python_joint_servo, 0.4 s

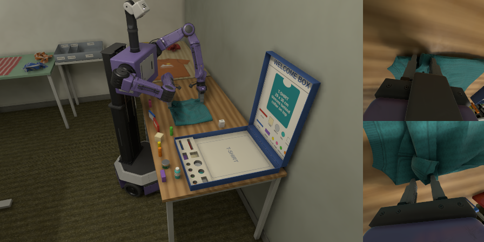R joints 68 -13 73 98 30 111 48, 222 126 37, 9 -14 -99, 53 -83 17, 36. L joints 126 34 9 114 -61 -22 79, 440 273 36, 9 -15 -98, 53 -83 17, 36. Torso joints 737. Base. Camera 831 -1353 1056, -26 76 -59, 95 32 0
right.servo_j([1.194, -0.235, 1.266, 1.705, 0.524, 1.944, 0.829])
right.gripper.move(0.036)
left.servo_j([2.199, 0.598, 0.160, 1.982, -1.063, -0.381, 1.380])
left.gripper.move(0.036)
torso.move(0.737)
base.move(0.000, 0.000, 0.000)

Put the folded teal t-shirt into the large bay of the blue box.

right.servo_j([1.238, -0.255, 1.324, 1.736, 0.537, 2.019, 0.810])
left.servo_j([2.326, 0.650, 0.128, 2.047, -1.013, -0.461, 1.353])
